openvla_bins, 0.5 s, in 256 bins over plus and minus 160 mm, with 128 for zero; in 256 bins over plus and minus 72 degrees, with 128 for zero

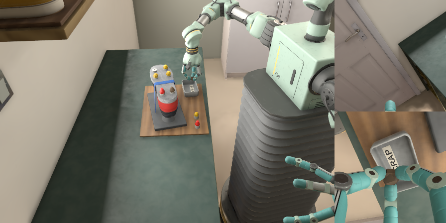R 131 -179 1438, 6 75 65, -68 -45 58, 15, tips 0 -15 146, 13 8 146, -13 8 146. L 287 174 625, -96 -8 29, 27 -63 73, 142, tips 0 82 147, 71 -41 147, -71 -41 147. Base. Camera 927, -6 -76 -65

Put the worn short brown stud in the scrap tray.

128 133 132 128 129 129 0 128 128 128 128 128 128 128 128 128 128 128 128 128 128 128 255 128 128 128 128 128 128 128 128 128 128 128 128
